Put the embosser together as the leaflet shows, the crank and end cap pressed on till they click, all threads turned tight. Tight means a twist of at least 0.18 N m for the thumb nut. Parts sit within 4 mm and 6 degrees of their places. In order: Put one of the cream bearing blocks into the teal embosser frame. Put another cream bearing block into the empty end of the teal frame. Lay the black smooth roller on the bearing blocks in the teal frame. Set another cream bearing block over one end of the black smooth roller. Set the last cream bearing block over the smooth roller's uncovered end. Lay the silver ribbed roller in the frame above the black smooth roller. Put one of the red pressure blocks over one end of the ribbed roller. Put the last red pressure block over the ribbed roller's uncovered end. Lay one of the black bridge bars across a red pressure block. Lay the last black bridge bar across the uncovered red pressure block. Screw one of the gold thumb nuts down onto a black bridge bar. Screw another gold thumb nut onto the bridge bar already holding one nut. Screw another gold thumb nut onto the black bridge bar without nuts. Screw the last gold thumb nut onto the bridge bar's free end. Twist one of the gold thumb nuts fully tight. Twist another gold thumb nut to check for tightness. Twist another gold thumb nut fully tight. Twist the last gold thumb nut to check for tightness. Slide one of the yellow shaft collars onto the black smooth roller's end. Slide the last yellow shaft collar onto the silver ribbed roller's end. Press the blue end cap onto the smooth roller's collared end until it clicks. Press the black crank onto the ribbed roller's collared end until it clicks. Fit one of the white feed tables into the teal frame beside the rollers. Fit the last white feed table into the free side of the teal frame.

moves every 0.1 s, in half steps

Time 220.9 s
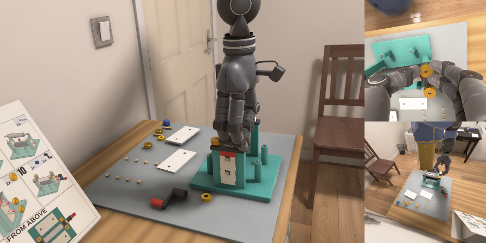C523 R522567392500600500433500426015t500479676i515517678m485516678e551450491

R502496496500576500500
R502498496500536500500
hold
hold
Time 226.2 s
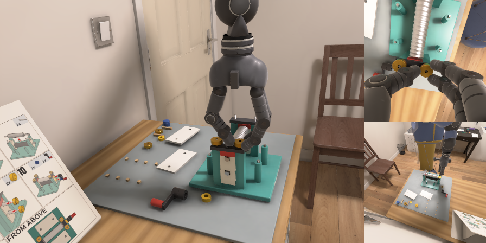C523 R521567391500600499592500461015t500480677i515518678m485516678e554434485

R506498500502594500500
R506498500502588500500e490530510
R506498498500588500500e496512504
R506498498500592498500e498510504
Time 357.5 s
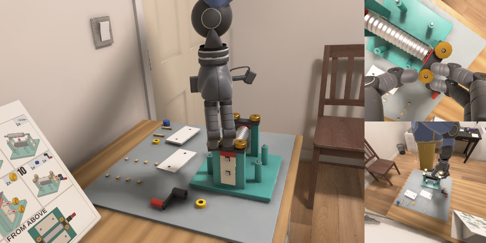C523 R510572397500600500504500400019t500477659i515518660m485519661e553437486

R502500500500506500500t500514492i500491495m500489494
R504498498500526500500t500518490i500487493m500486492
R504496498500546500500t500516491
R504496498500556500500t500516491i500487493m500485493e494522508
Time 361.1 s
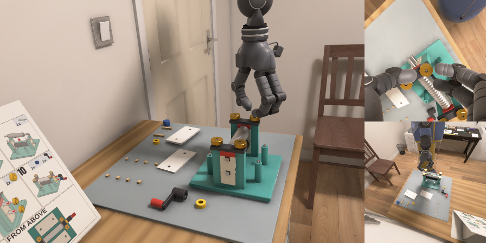C523 R537569426500600500543500410028t500474659i515525660m485525660e568430517

R504536498500500500500e488524498
hold
R504496498
hold
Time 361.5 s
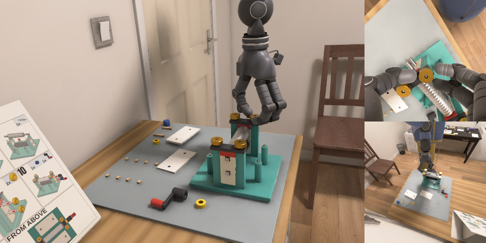C523 R538572426500600500543500410028t500474659i515525660m485525660e566433516

hold
hold
R500498498
R500498498
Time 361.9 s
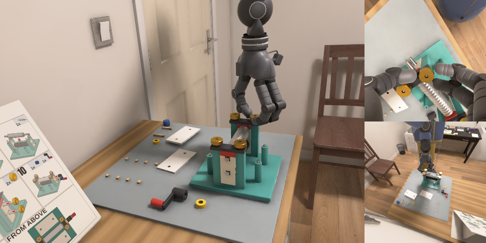C523 R537572426500600500543500410028t500474659i515525660m485525660e566433516

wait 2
Rt500505500i500495500m500495500
R502498496
R502498496500502500500i500495500m500495500
R502498498t500498500i500495500m500495500
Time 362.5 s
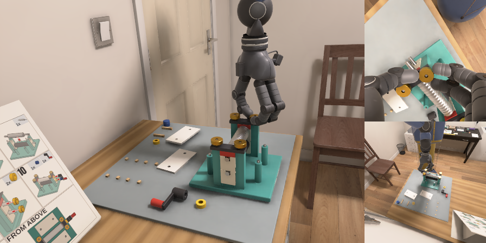C523 R537572426500600500543500410021t500478659i515521660m485521660e566433516

Ri500495500m500495500
Ri500501500m500495500
R502498498500502500500t500503498i500497498m500498498
R502500498500506500500t500511495i500492496m500493496
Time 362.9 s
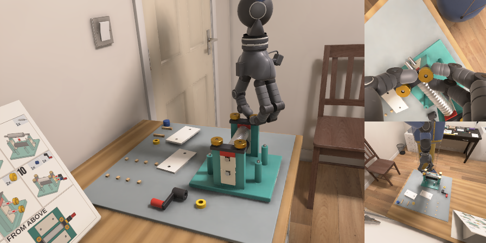C523 R537572426500600500542500409019t500476658i515519660m485516661e566433516

R502498500500526500500t500516492i500487494m500488493
R502496500500548500500t500512494i500491495m500491495
R502496498502558500500t500512495i500490496m500489495e498512506
R502496498502560500500t500513494i500489495m500488494
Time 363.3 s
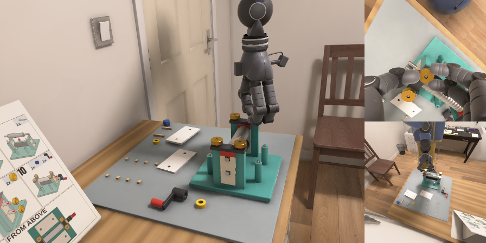C523 R537573426500600500513500401014t500480657i515516659m485516659e566436517

R500496498500560500500t500515492i500488494m500486493
R500496498500560500500t500516490i500487493m500484492e500514510
R500498498500560500500
R500498498500558500500t500516491
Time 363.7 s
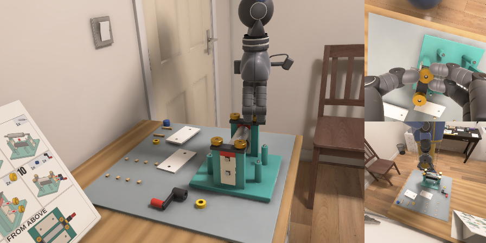C523 R538572426500600500475500403014t500480658i515516659m485516659e565438519

R500496498500544500500m500485493e498512504
R500496498502530500500
R500496498500522500500
R500496498500520500500
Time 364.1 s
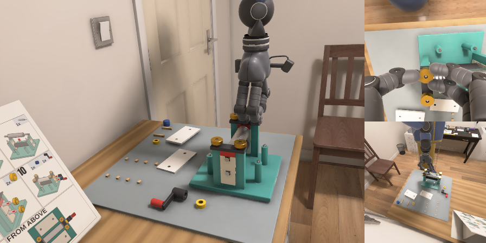C523 R538572426500600500446500416013t500480658i515516659m485515659e565440520

R500496498500520500500
R500496496500520500500
R502496496500522500500
R502496496500522500500e500502500
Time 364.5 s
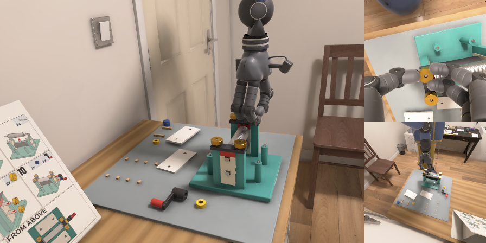C523 R538572426500600500434500425013t500480658i515516659m485514659e565441520

R502498496500520500500
R502498498500496500500
hold
hold
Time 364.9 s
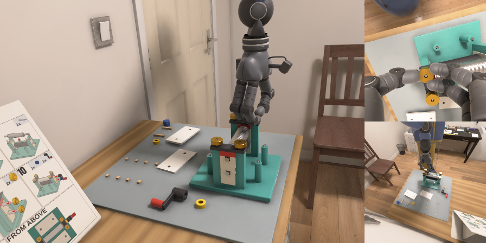C523 R538572426500600500433500425013t500480658i515516659m485514659e565441520

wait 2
Rt500512494i500490496m500491496
Rt500504498i500497499m500497499
Rt500499500i500501500m500501500
Rt500498500i500502500m500502500
Rt500497500i500503500m500503500
Rt500496500i500504500m500505500
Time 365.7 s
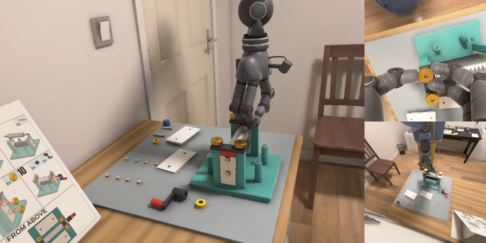C523 R537572426500600500433500426018t500477658i515519660m485516660e565441520

Rt500495500i500506500m500509500
Rt500497500m500508500
Rt500500501m500505500
Rm500501500
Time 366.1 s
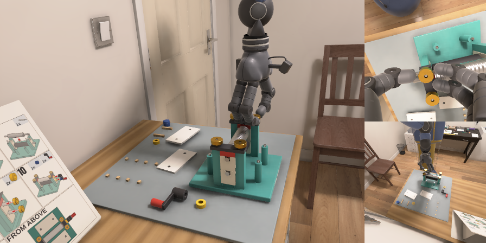C523 R538573426500600500433500426029t500473659i515524660m485525660e565441520

R504496498t500501500
hold
hold
hold
R494474502500484500500
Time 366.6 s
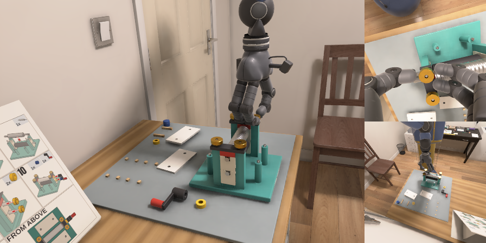C523 R538572426500600500433500426028t500474658i515525660m485525660e565441520

R484454506500466500500
R474460510500452502500
R466480514502444502500
R462496516502440500500e502490498
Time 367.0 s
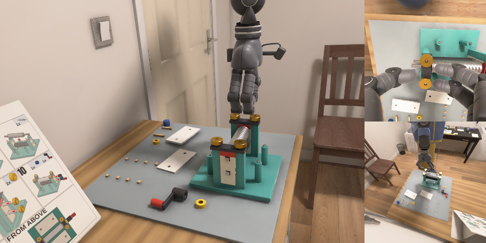C523 R533566428499600499456499410028t500474658i515525660m485524660e568436522

R464508514500440500500e500494496
R476526510500444500500
R488536506502452502500
R496526500500472502500
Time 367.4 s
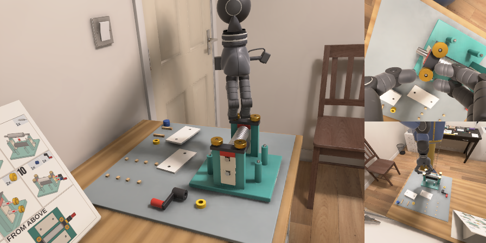C523 R526571432500600500502500400028t500474658i515525660m485524660e567436520

R500506498500490502500
hold
hold
R502498498500502500500t500504500i500496500m500496500
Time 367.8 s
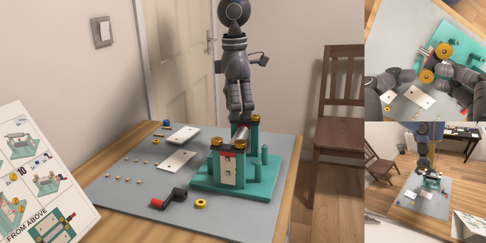C523 R526572432499600500506500400028t500474658i515525660m485524660e567437520

Rt500505500i500495500
R500498498500502500500m500496500
Rt500503500i500495500m500496500
R502498496500502500500t500498500i500495500m500496500
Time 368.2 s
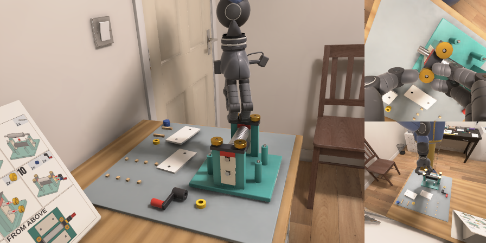C523 R526572432500600500505500400019t500478659i515520660m485520660e566437520

Ri500495500m500499500
R502500498t500505497i500496498m500496498
R502500498500506500500t500514493i500493495m500491495
R502500498500526500500t500514493i500492495m500490495
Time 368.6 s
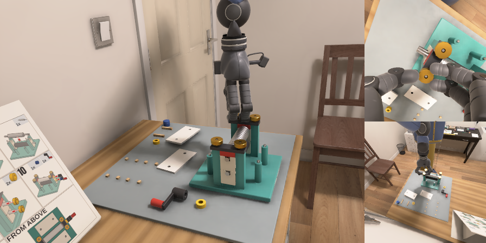C523 R526572431500600500503500400016t500479657i515516659m485518659e566438520

R502498498500548500500t500511495m500493497e498512504
R502496496500558500500t500513494i500490496m500489496
R502496496500560500500t500514493i500490495m500487494
R500498498500560500500t500516492i500490495m500485493e498516506
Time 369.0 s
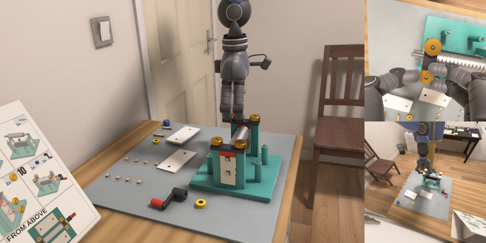C523 R526572431500600500470500405013t500480657i515514658m485519659e566440522

R498498498502558500500t500516491
R496496498502544500500t500517491i500491496m500482492
R496496500500530500500
R496496500498524500500
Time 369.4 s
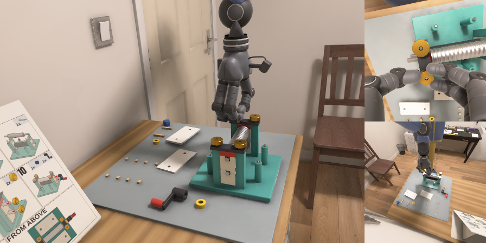C523 R527572431499600500437500422012t500481657i515511658m485519660e566442522

R496498500500522500500
R502498498500500500500
hold
Ri500494496m500481490
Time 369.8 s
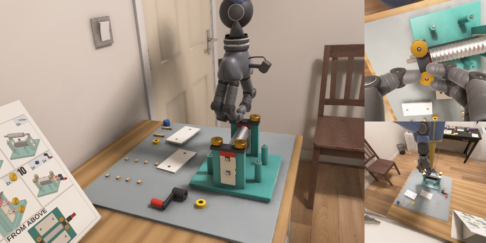C523 R527572431499600500434499425011t500481657i515511658m485520660e566443522

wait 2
Rt500516492i500494497m500482491
Rt500508496i500497498m500491496
Rt500499500i500499500m500499500
Rt500498500i500501500m500501500
R500498498500500500500t500497500i500503500m500502500
Rt500497500i500505500m500503500
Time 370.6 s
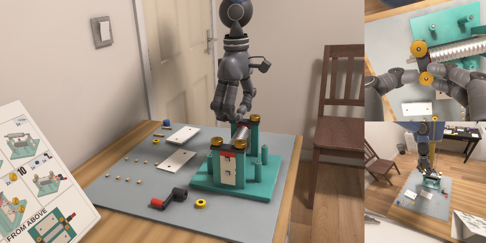C523 R527572431499600500435499424017t500478658i515513658m485522660e566443522

R502498500t500495501i500512501m500506500
Rt500495501i500513501m500505500
Rt500498500m500501499
R502492496i500503501m500498500
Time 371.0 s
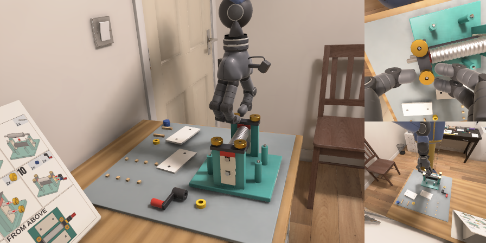C523 R527572431499600500434499425030t500474658i515526659m485526660e566443523

R502462498t500501500i500499501
R496434500e516464502
R470440514502502500500i500499500e516466506
R442466528502506500500e506488502
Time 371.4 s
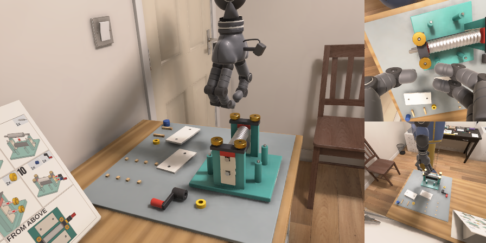C523 R522562433499600500433500425027t500474658i515524660m485524660e569437523

R426506538502506500500e496514504
R420534540502506502500e486530498
R422550540e482538494
R424550540502504502500e482538492
